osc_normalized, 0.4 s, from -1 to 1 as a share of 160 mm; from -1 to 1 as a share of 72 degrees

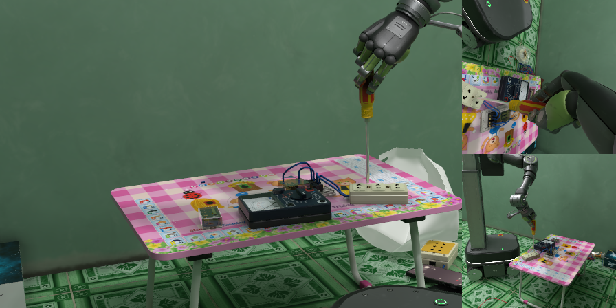R 261 -415 521, 54 -11 -83, 6 99 -9, 16, tips 16 36 112, 25 66 113, 2 69 115, -12 46 59, -26 43 54. Camera -175 918 766, 47 -85 -26, -88 -47 -5

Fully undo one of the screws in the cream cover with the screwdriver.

[0.017, 0.024, 0.000, -0.001, 0.001, -0.467, 0.97, 0.000, 0.000, 0.000, 0.000, 0.000, 0.000, 0.000, 0.000, 0.000, 0.000, 0.000, 0.000, 0.000, 0.000, 0.000]
